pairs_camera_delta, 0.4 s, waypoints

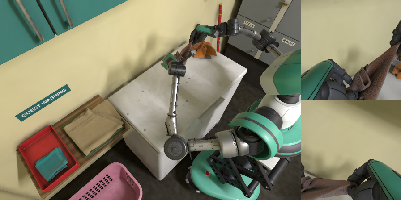R 231 -307 1034, -34 48 81, -61 -77 20, 0, tips 14 50 120, 21 58 126, 3 58 125, -13 50 122, -28 52 110. L 138 -198 1045, 38 9 92, 60 73 -32, 0, tips 16 -37 124, 16 -61 126, 6 -41 80, -10 -38 64, -21 -39 54. Base. Camera 1906, -4 -56 -83

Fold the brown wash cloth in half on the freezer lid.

R: position x=+0 y=+0 z=+0 rotation rx=-0.2 ry=-0.1 rz=+0.1 thumb thumb_x=+7 thumb_y=+29 thumb_z=-19 index index_x=-2 index_y=-27 index_z=-13 middle middle_x=+2 middle_y=-12 middle_z=-6 ring ring_x=+0 ring_y=+0 ring_z=+0 little little_x=+0 little_y=+0 little_z=+0 | L: position x=+0 y=+0 z=+0 rotation rx=-0.1 ry=+0.0 rz=+0.0 grip=+96 thumb thumb_x=-1 thumb_y=+48 thumb_z=-1 index index_x=+5 index_y=-45 index_z=-2 middle middle_x=-3 middle_y=-64 middle_z=+45 ring ring_x=-3 ring_y=-68 ring_z=+58 little little_x=-8 little_y=-64 little_z=+49 | base forward=+0 left=+0 turn_left=+0.0
